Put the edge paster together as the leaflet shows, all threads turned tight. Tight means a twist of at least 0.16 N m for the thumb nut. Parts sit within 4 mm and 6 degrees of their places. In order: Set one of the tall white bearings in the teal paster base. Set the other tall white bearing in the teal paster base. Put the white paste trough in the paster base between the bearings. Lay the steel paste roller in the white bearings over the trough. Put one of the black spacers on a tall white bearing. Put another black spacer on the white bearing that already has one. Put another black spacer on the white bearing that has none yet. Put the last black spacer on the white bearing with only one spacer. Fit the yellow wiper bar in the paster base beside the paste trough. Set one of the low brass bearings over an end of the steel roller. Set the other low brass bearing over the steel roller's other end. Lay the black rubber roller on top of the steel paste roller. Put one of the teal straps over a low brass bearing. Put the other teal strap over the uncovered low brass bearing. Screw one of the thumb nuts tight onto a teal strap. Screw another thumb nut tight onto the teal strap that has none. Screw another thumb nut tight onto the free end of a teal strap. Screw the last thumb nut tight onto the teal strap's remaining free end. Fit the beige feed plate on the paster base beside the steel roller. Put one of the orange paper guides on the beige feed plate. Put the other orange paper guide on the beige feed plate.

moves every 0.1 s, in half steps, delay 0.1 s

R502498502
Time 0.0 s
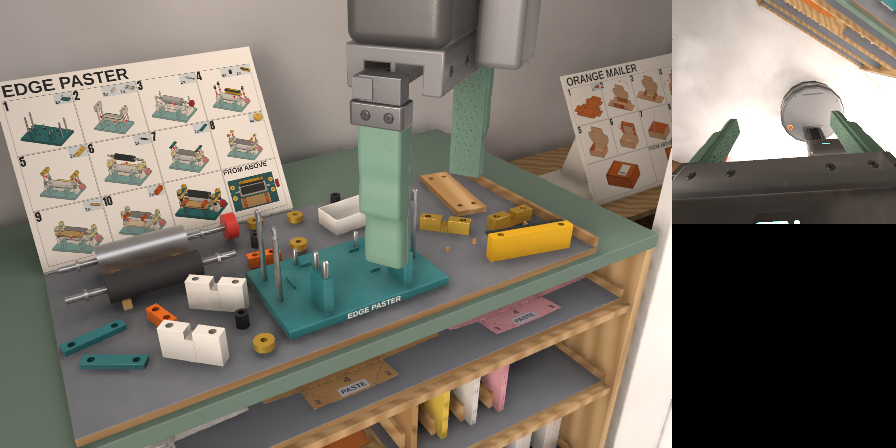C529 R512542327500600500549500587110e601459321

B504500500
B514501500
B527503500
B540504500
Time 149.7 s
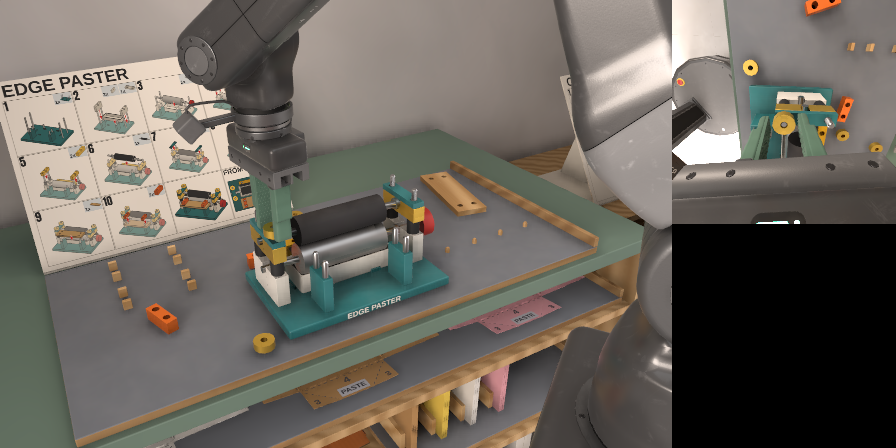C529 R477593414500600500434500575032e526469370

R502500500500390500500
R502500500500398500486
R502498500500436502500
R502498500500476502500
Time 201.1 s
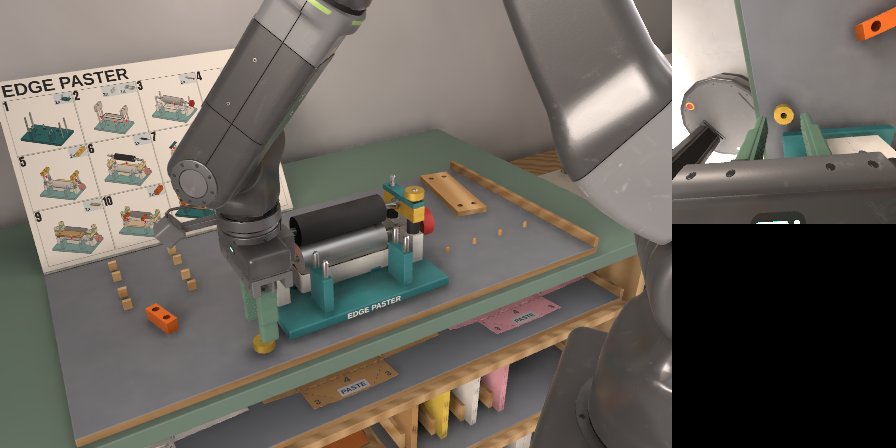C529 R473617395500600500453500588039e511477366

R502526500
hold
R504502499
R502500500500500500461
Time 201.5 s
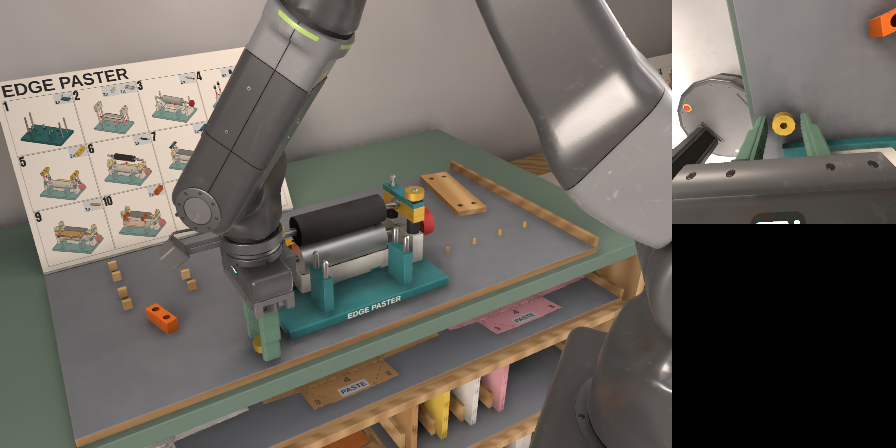C529 R473622395500600500453500588039e506481367

hold
hold
R502498500
hold
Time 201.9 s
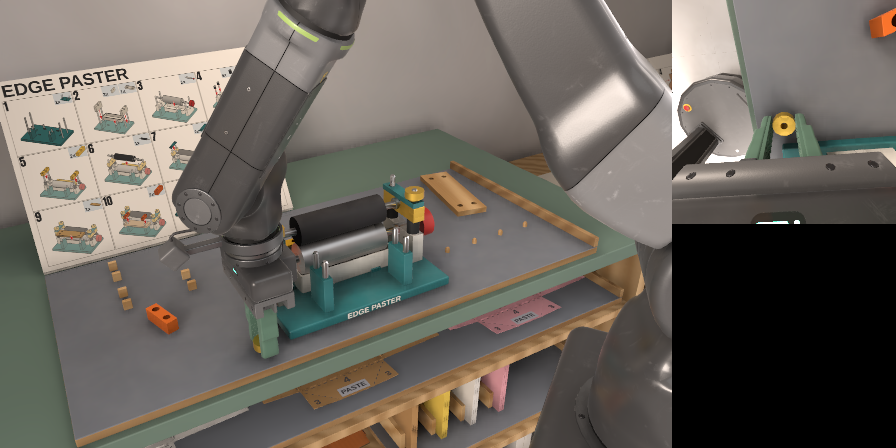C529 R473622395500600500453500588026e506481367

hold
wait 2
R502480500
R502458500
R502426502500498500500
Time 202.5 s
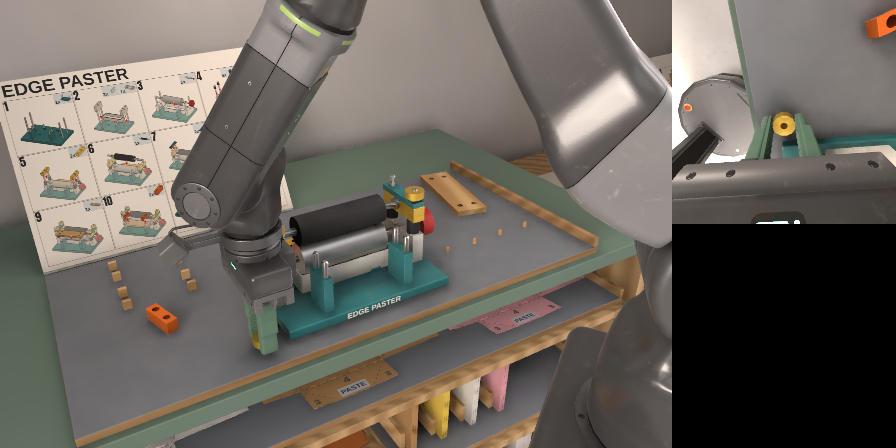C529 R473619395500600500453500588025e507480367

R502402508500490500500
R499388525500470500500
R497388542500448500500
R497396560500426500500
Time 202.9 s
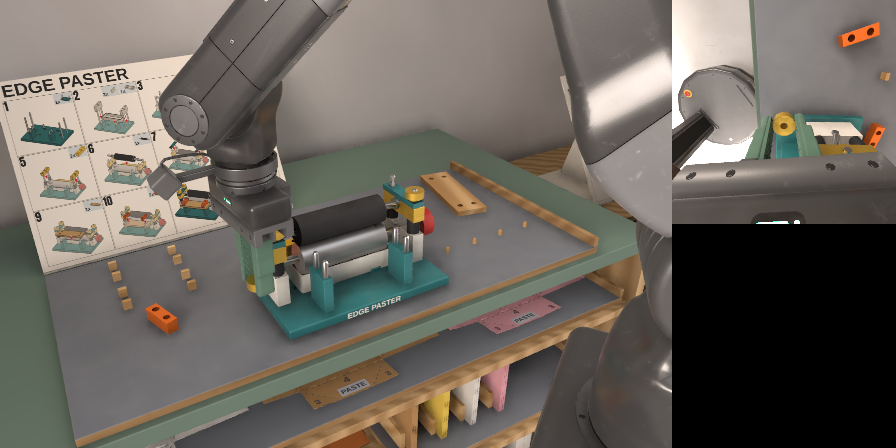C529 R473598398500600500440500580025e521470364

R496408573500410500500
R495430579500400500500
R495456581502398500500
R496480573502406500500
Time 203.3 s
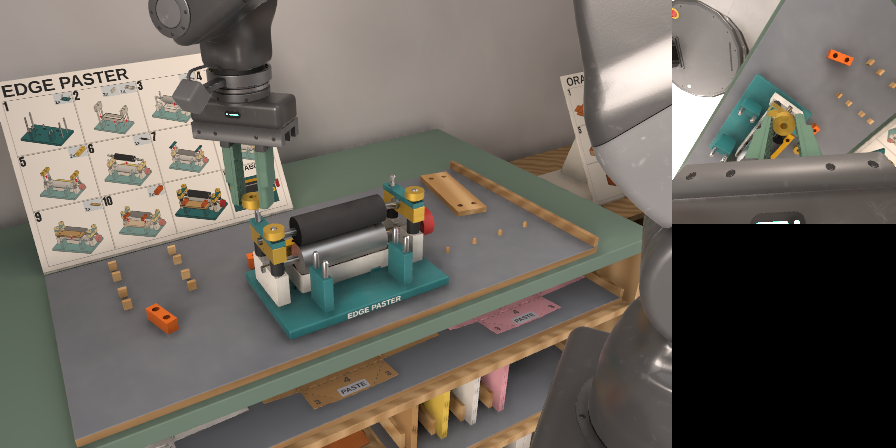C529 R471581414500600499403500525025e530467367

R495496561500420500500
R497504542500444500500
R499506525502466500500
R502504510502484500500
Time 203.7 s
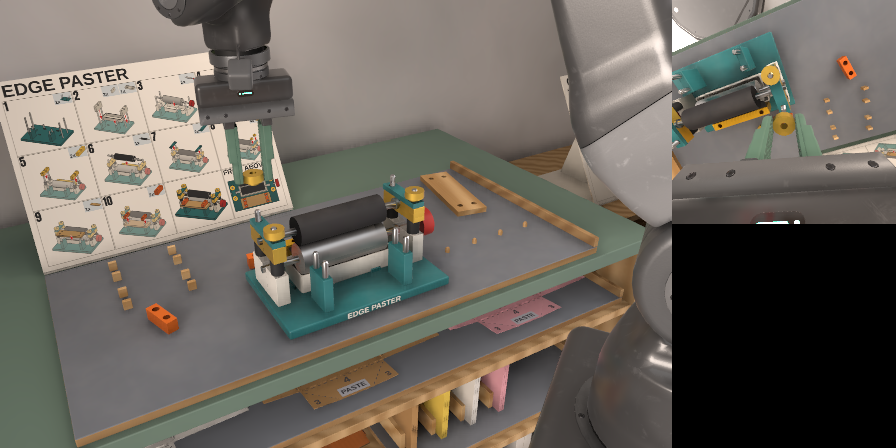C529 R470580425500600499403500477025e527469373

hold
hold
R500516500500500502500
R500532500
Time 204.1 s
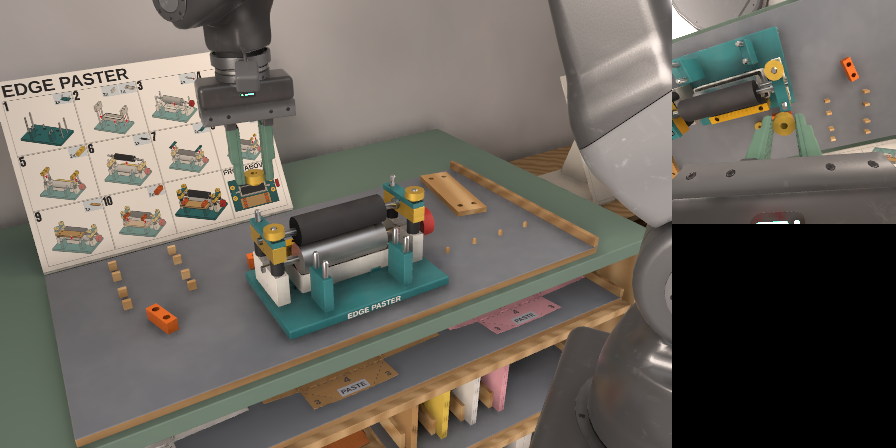C529 R470581427500600500405500470025e526470374

R502536498
R502530498
R502522498
R502514500
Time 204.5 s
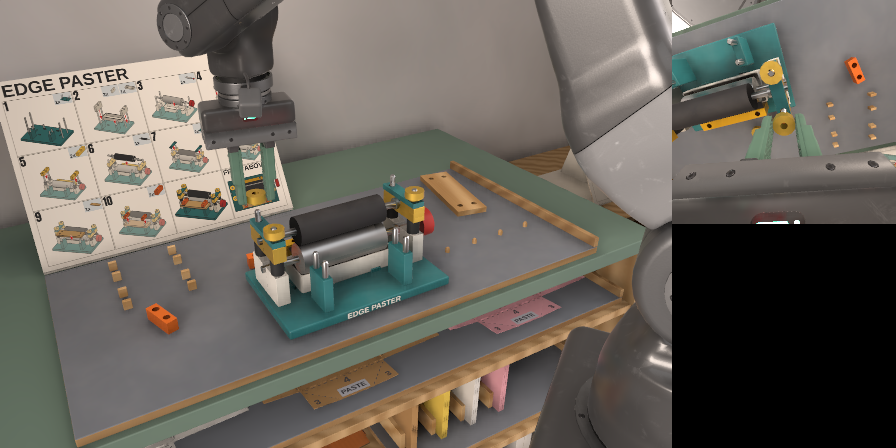C529 R470588427500600500405500470025e523472376

R502512500
R502512498
R502514498
R502518498
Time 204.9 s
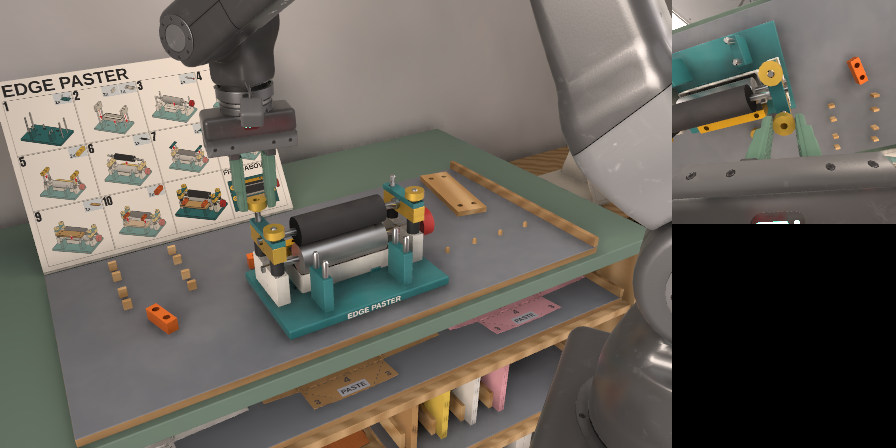C529 R470590427500600501405500470025e522473377

R502520498
R504508499500508498500
R504508499500548498500
R503508497500592500500
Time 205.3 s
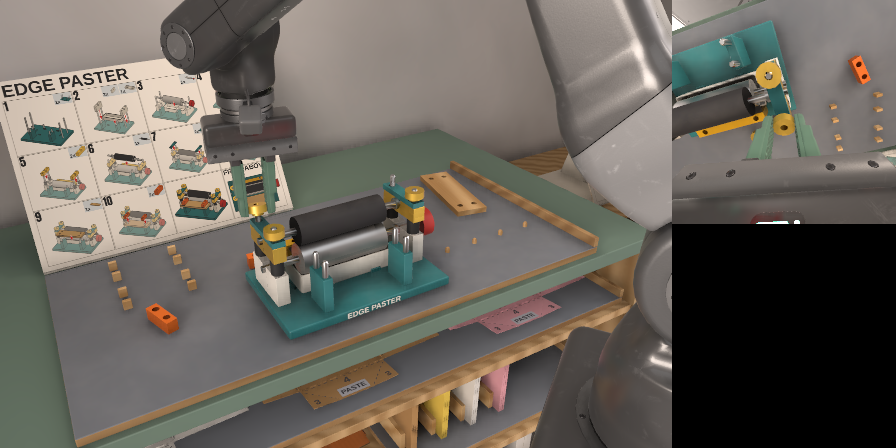C529 R470592427500600500403500476024e521474377

R502506498500616500500
R502506498498620500500
R502504500498620500500
R502504500498622500500
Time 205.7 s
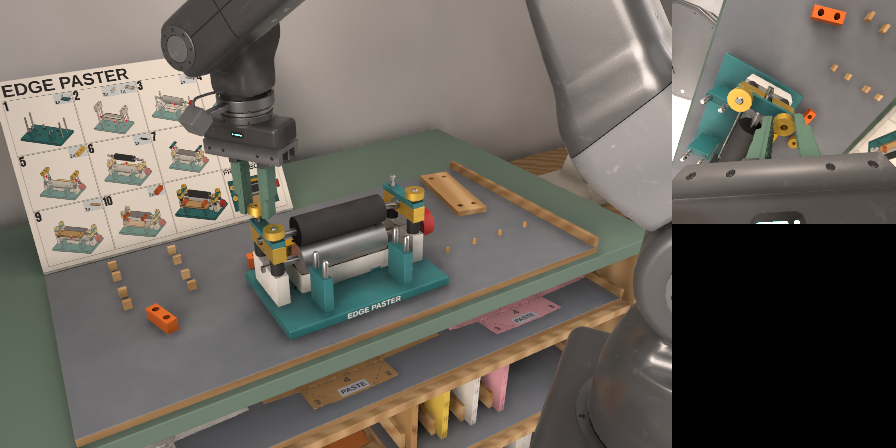C529 R470593427500600501416499555024e521474377

R502504500498622500500
R502500500498620500500
R502500500498620500500
R502500500500620500500
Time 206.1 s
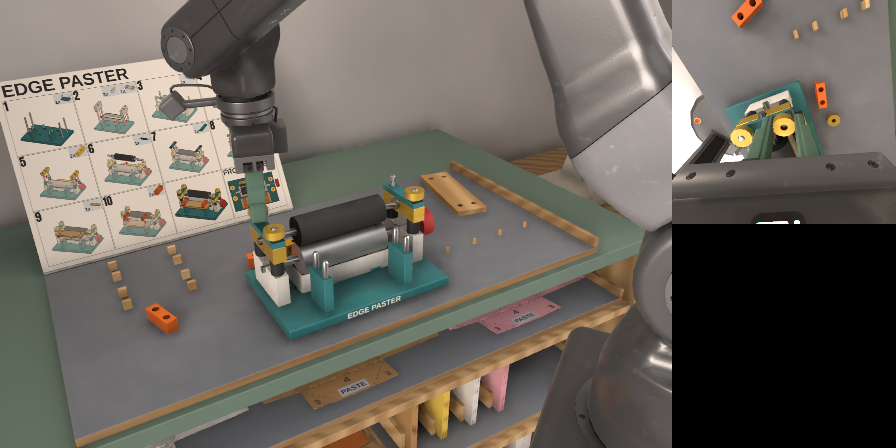C529 R470593426500600500490500600024e521474378

R502500500502618502500
R502500500500618502500
R502498500500620500500
R502498500500620500500
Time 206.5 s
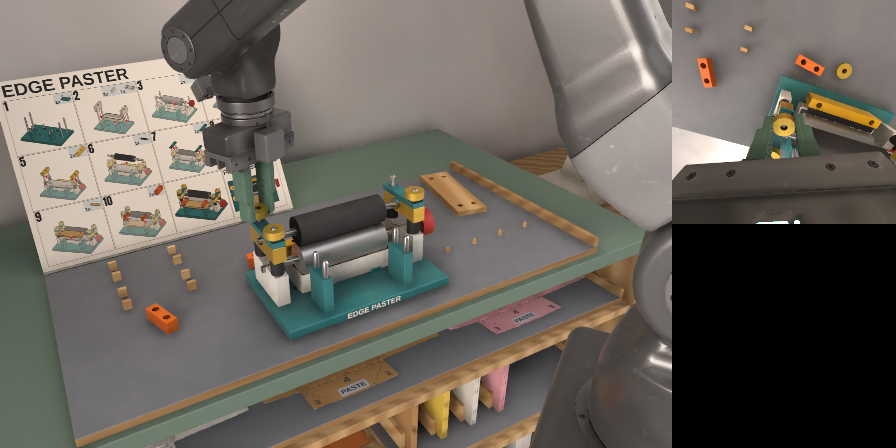C529 R470593426500600500571500571024e521474378

R502498500502618502500
R502498500500618502500
R502498500500618500500
R502498500500618500500
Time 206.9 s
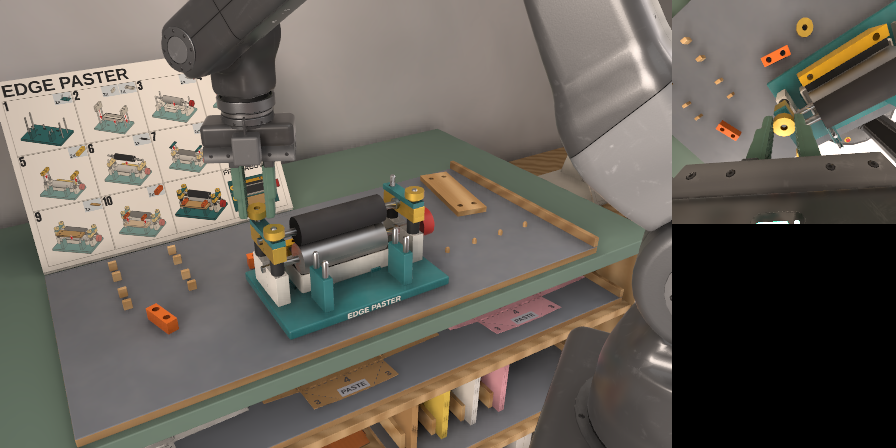C529 R470593426499600500600501490024e521474377

R502498500502618500500
R502498502502620500500
R502498502500620500500
R502500502500610500500
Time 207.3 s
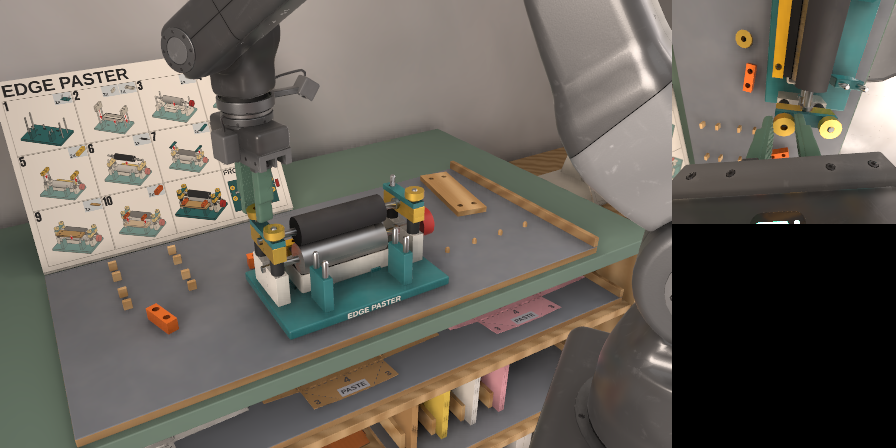C529 R470593426500600500556500417024e521474377

R502500500500570498500
hold
hold
hold
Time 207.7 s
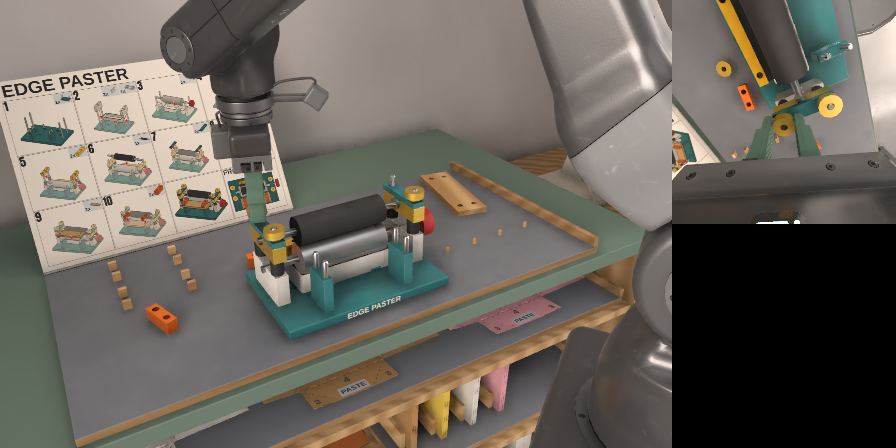C529 R470593426500600500517500401024e520474378

R502500500502500500510
R502500500502500500508
R502500500500500500500
hold
R502498500
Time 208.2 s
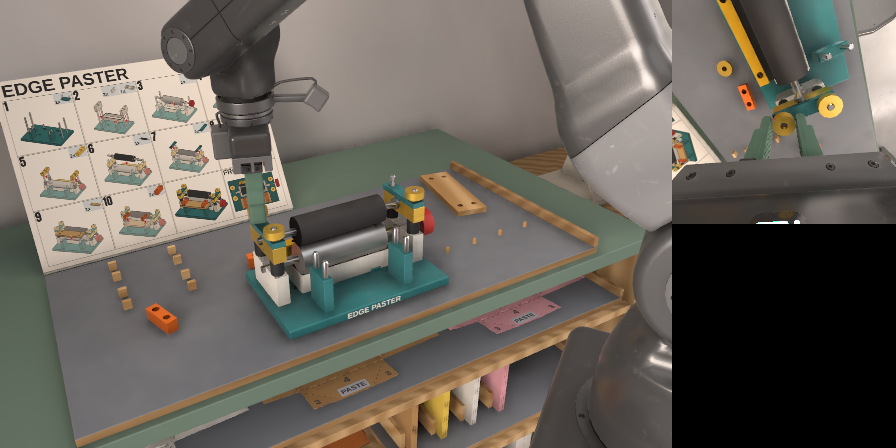C529 R470593426500600500517500401032e520474378

hold
R502498500500474500500
R502498500500430500500
R502496500500398500500
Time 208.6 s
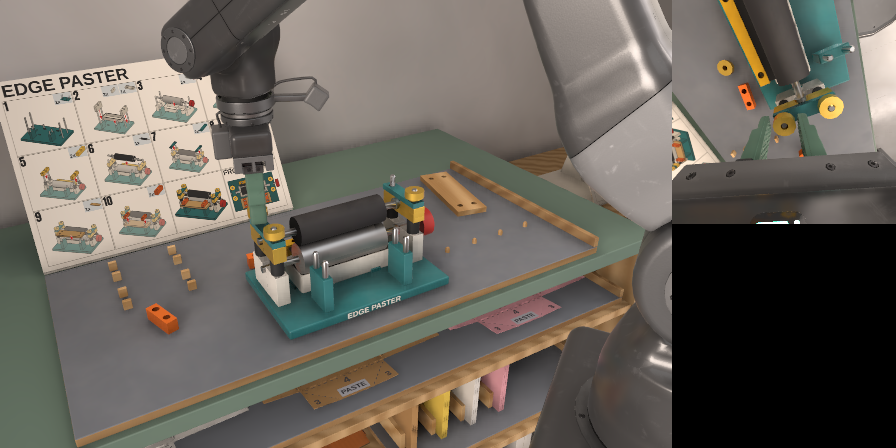C529 R470593427500600500524500403032e520474378

R502496498500386500500
R502498498500384500500
R502500498500384500500
R502500500500384500500
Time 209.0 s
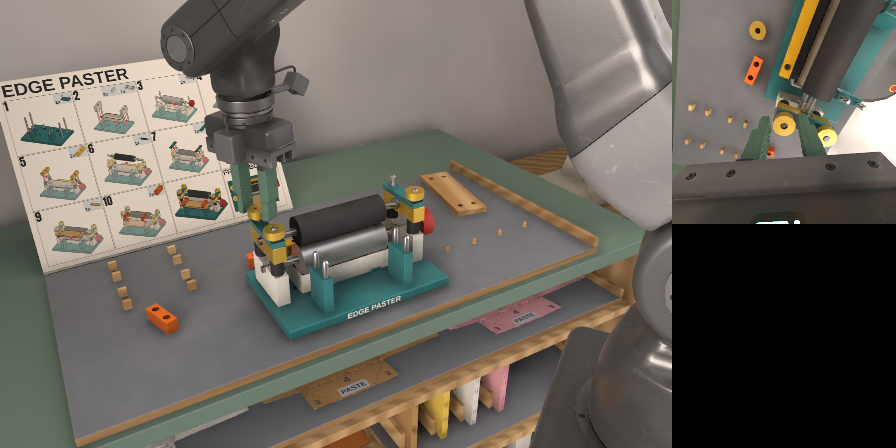C529 R470593427500600500586500450032e521474378

R502498500500384500500
R502498500500386502500
R502498500500386502500
R502498500500384500500
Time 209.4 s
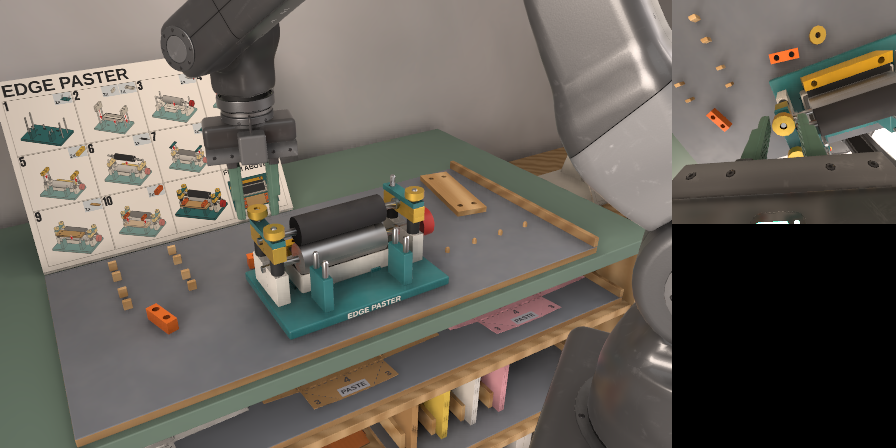C529 R470593427500600500595500532032e521474378

R500498498502384500500
R500500498502386500500
R502500498500386500500
R502498500500384500500
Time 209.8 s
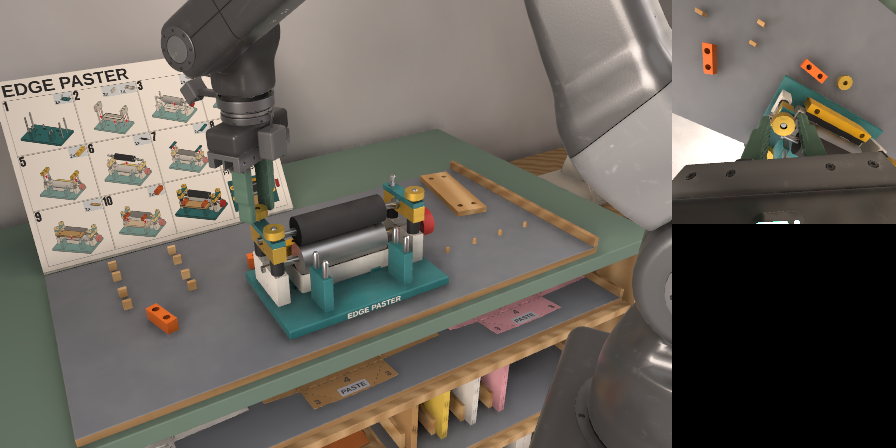C529 R470593427500600500538500593032e521474377

R502498500500384500500
R502498500500384500500
R502500498500384500500
R502500498500386500500
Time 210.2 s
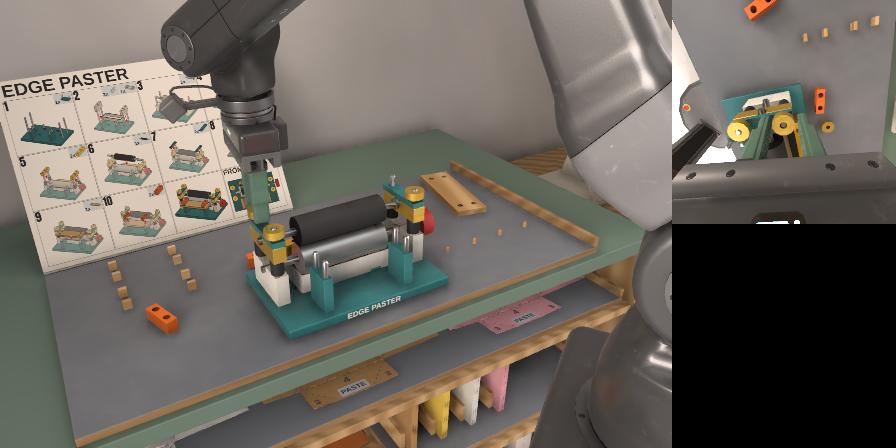C529 R470593427500600500454500589032e521474378

R502498498500386500500
R502498500500384502500
R502498500500384502500
R502498500502410500486
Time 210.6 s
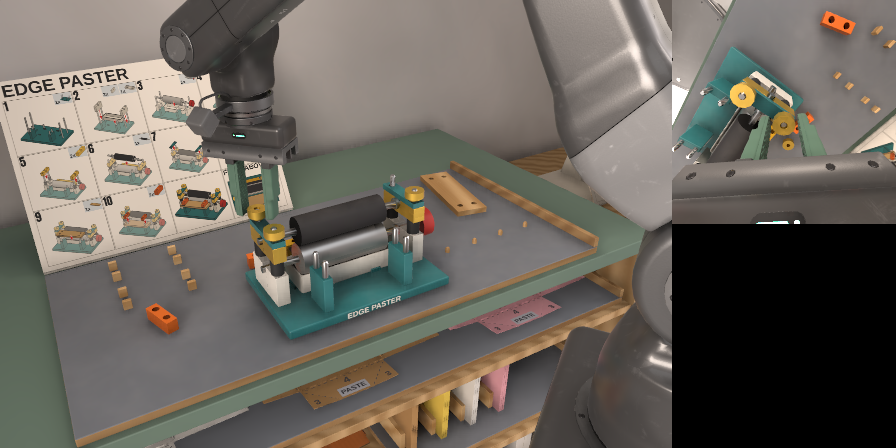C529 R470593426500600499403500524032e521474378

R502498500502456500500
hold
hold
hold
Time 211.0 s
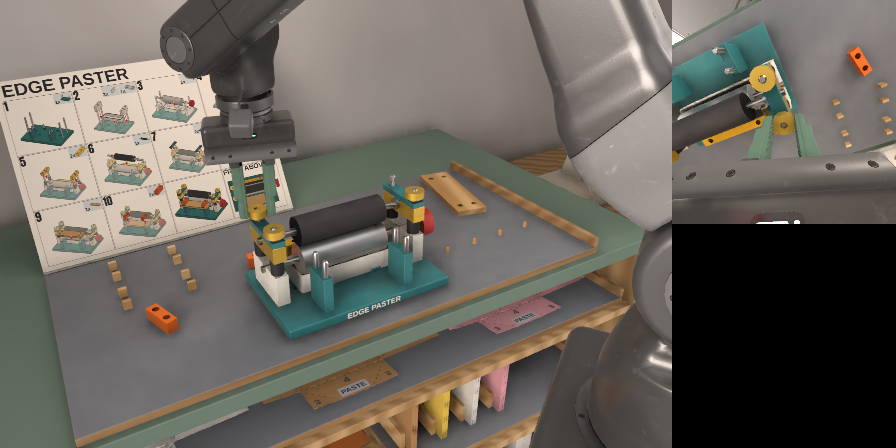C529 R470593427500600500401500483024e521474377

hold
R502500500500526500500
R502500500500572500500
R502500500500606500500
R502500500500616500500
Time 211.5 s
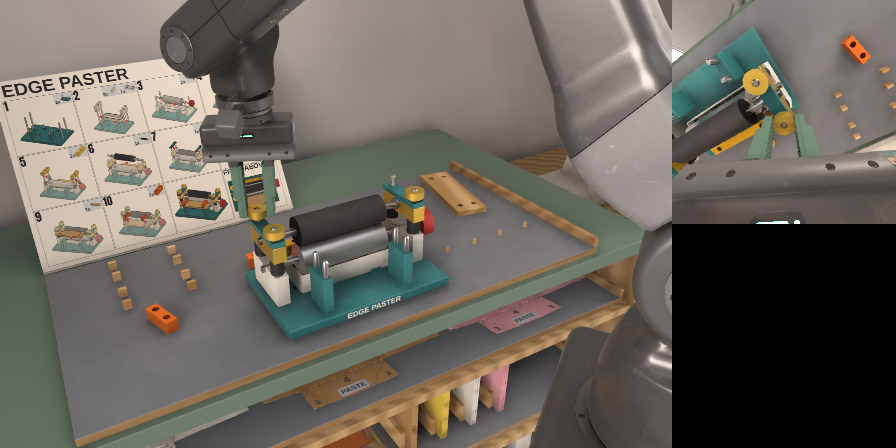C529 R470593427500600500400500507024e520474377

R502500500500616500500
R502500500500616502500
R502500500500618502500
R502500500500618500500
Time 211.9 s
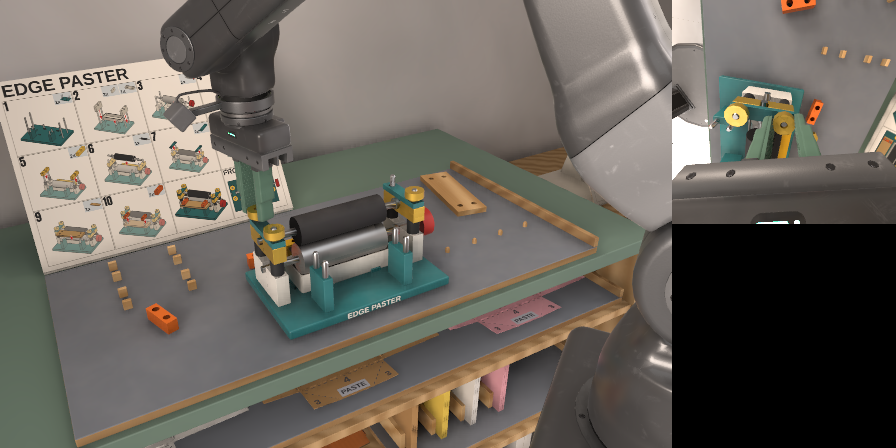C529 R470593426500600500440500580024e521474377

R502500500500618500500
R502500500500616500500
R502500500500616500500
R502500500500618500500
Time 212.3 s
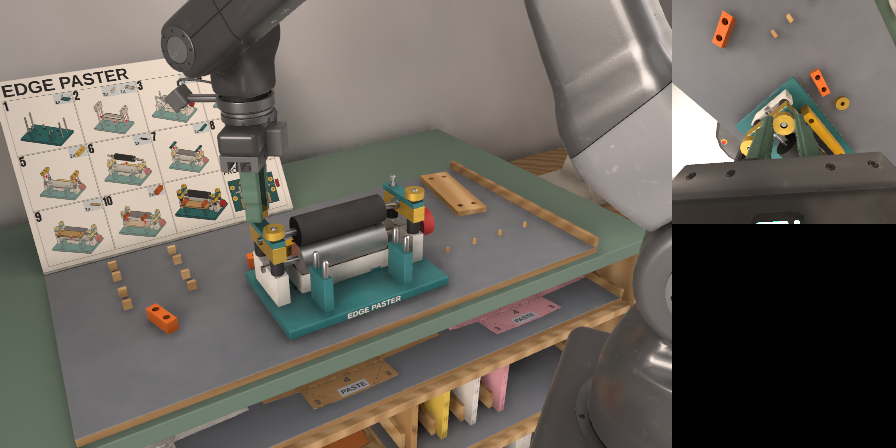C529 R470593426500600500523500597024e521474378

R502500500500618500500
R502500500500616500500
R502500502500616500500
R502500502500618500500
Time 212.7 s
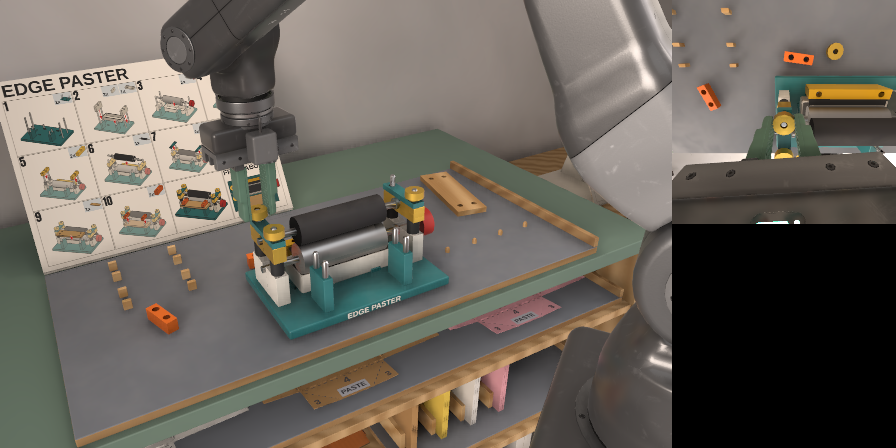C529 R470593426500600500584500554024e521474377

R502500502500618500500
R502500502500618500500
R502500502500616500500
R502500502500616500500
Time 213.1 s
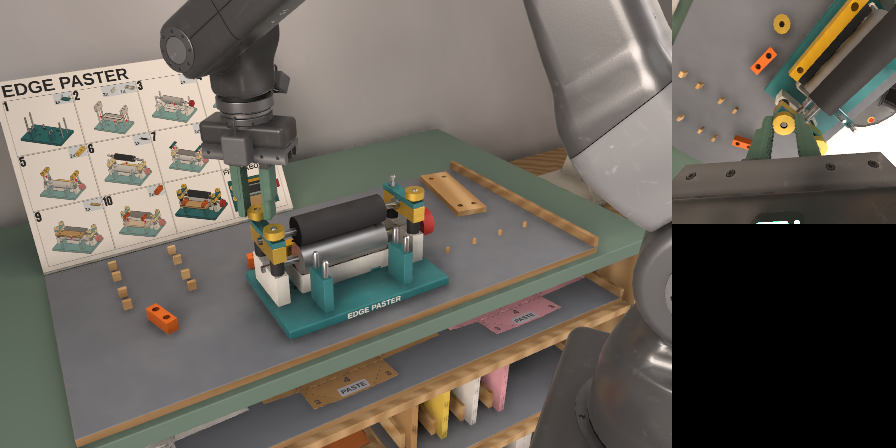C529 R470593426500600500592500461024e520474377

R502500502500618500500
R502500502500618500500
R504500501500592500500
R504500499500544500500
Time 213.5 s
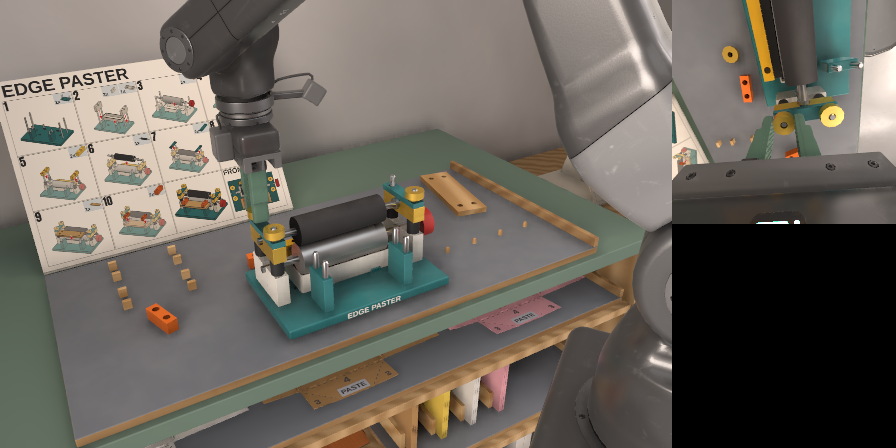C529 R470593426500600500529500404024e520474378

R504500499500512500500
hold
hold
R504500501500498500510
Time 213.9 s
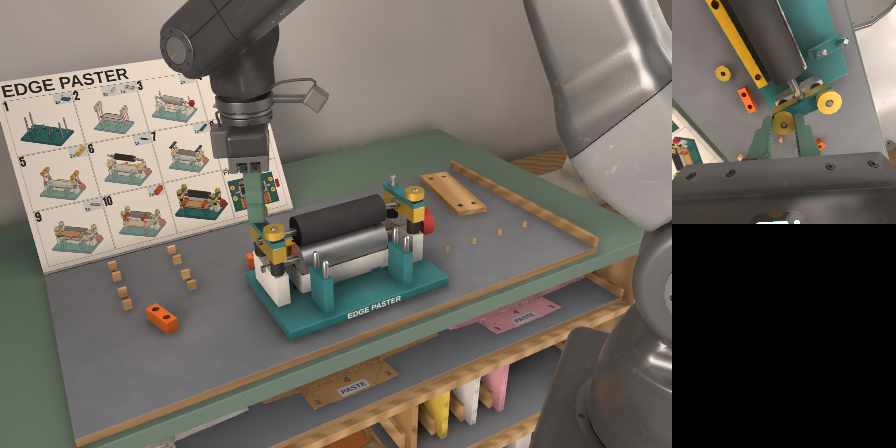C529 R470593426500600500509500400024e520474377

R504500501500498500508
hold
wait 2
R502498498
R500498498500474500500
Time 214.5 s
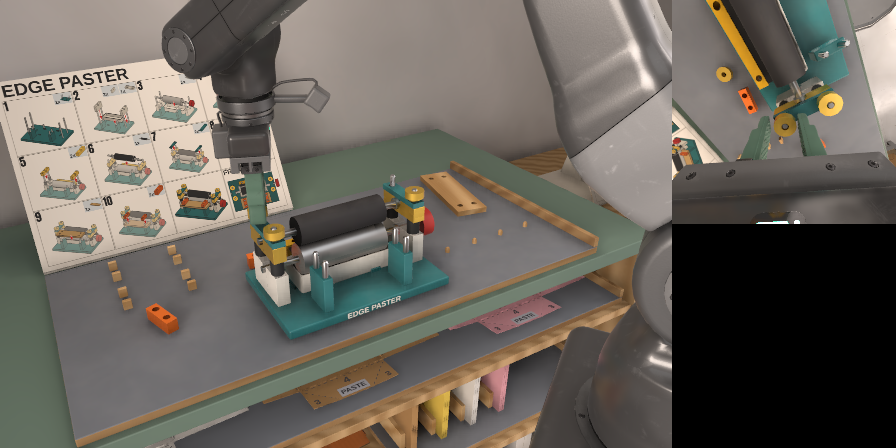C529 R470593427500600500510500400032e520474378

R500498498500430500500
R502498500500396500500
R502498500500386500500
R502498498500384500500
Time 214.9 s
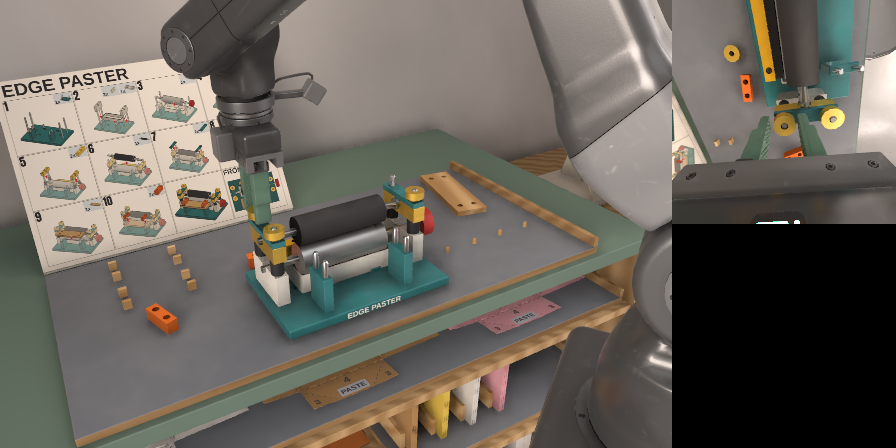C529 R470593427500600500542500409032e520474378

R502500498500384502500
R502500500500386502500
R502498500500386500500
R500498498500384500500
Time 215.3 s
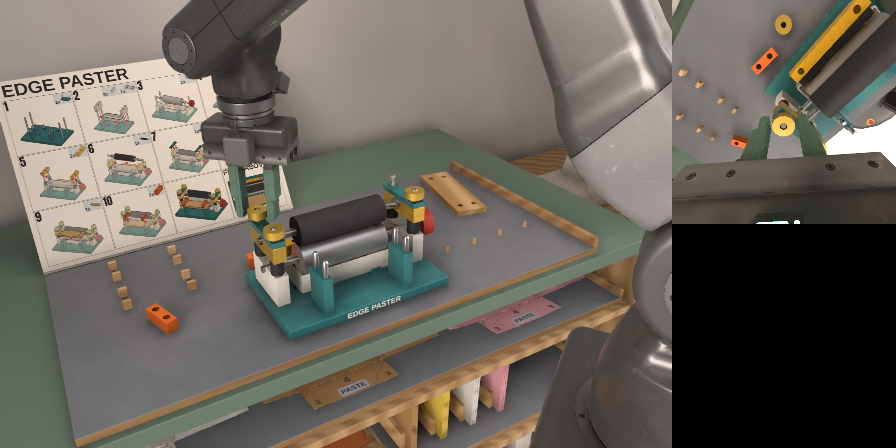C529 R470593427499600500599501483032e521474378

R500498498500384500500
R502498500502384500500
R502498500502384500500
R502498498500386500500
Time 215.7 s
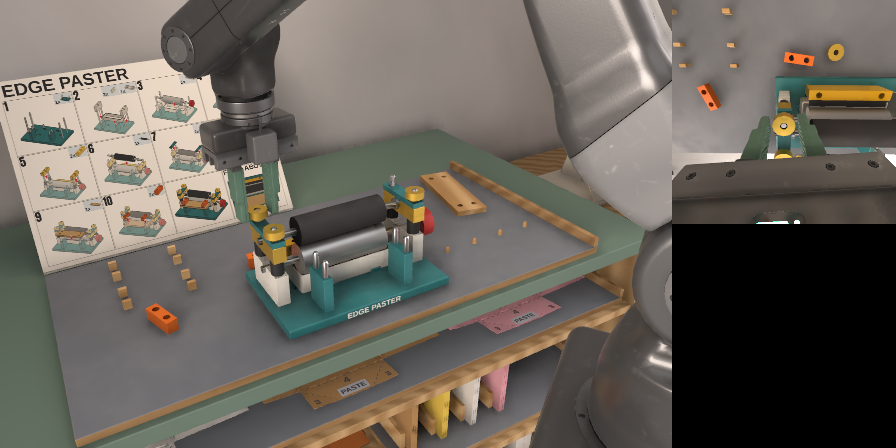C529 R470593427500600500584500555032e521474378

R502500498500386500500
R502500500500384500500
R502498500500384500500
R502498500500386500500
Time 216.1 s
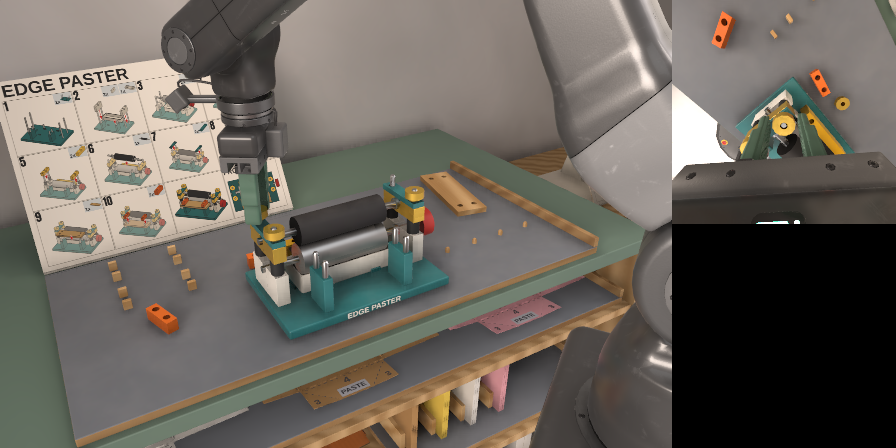C529 R470593426500600500502500600032e520474378

R502498500500386500500
R502498500500384500500
R502500498500384500500
R502500498500384502500
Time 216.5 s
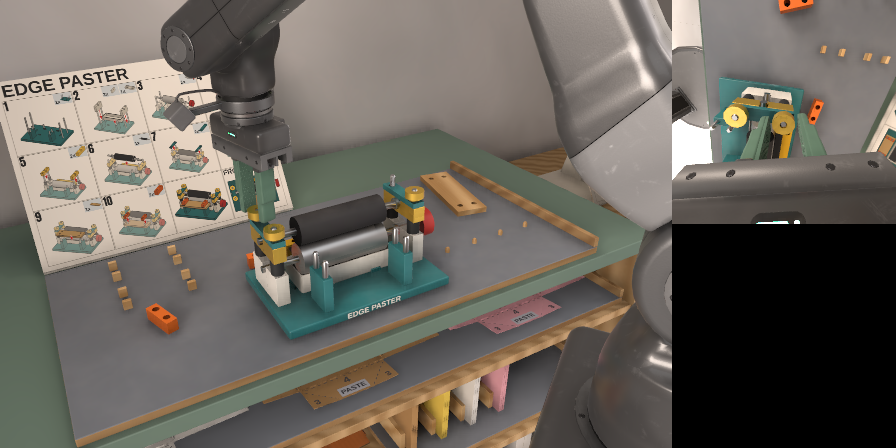C529 R470593427500600500426500567032e520474378

R502498498500386502500
R502498500502412500486
R502498500502456500500
R502500500500488500500
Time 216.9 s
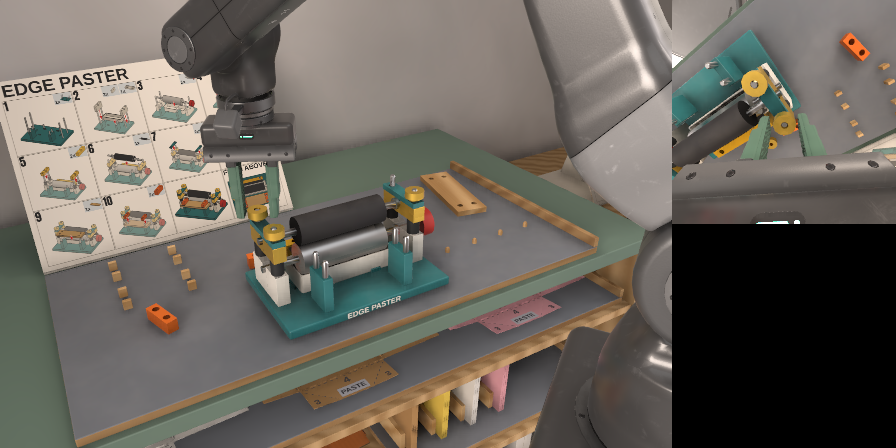C529 R470593427500600500400500501032e520474378

R502498500
hold
hold
R502498500500526500500
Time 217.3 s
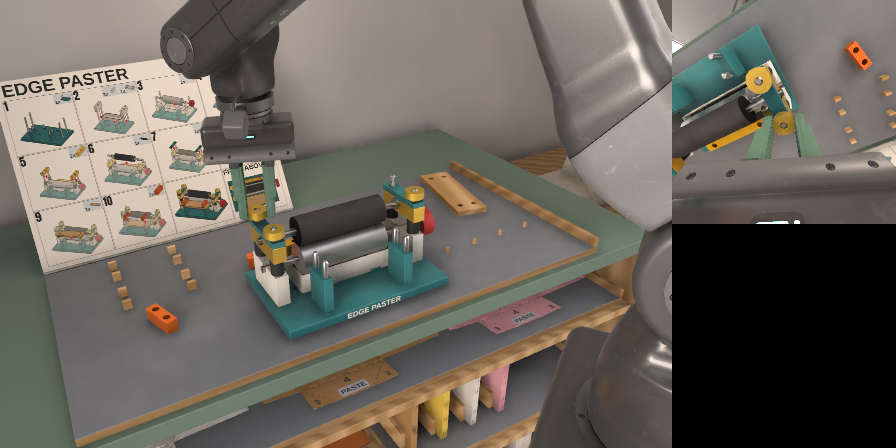C529 R470593427500600500400500490024e520474378

R502498500500572500500
R502498500500604500500
R502498500500616500500
R502498500500618500500
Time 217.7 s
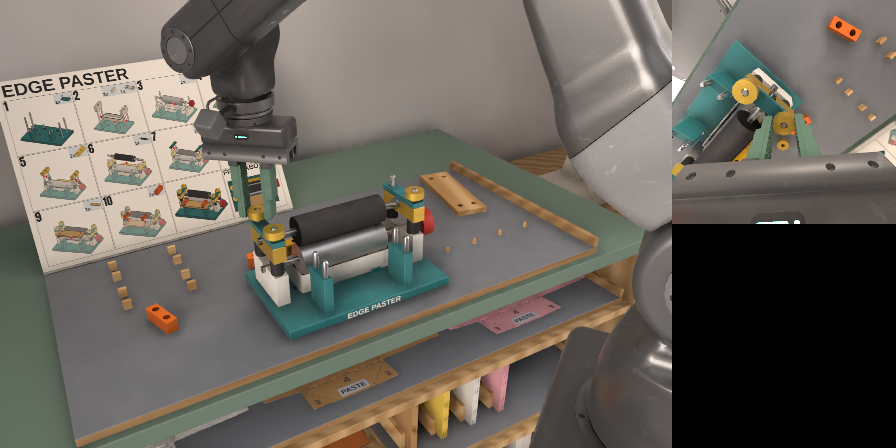C529 R470593427500600500406500535024e520474378

R502498500500616500500
R502498500500616500500
R502498500500618500500
R502498500500618500500
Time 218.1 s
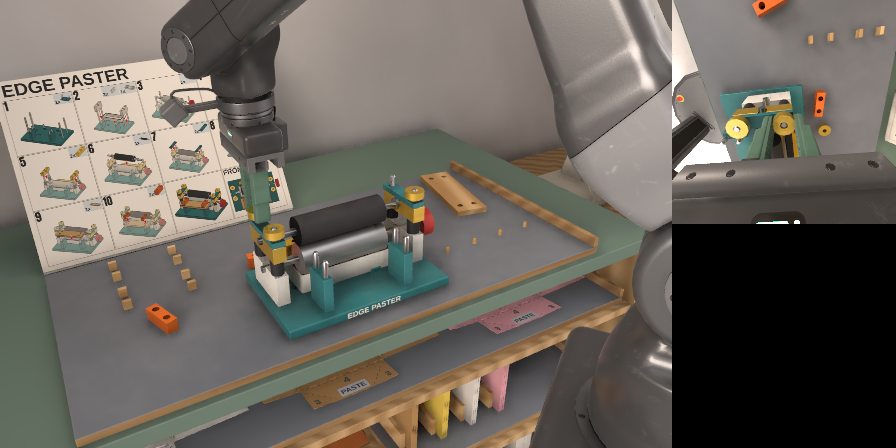C529 R470593426500600500456500590024e520474378

R502498500500616500500
R502498500500616500500
R502498500500618500500
R502498500500618500500
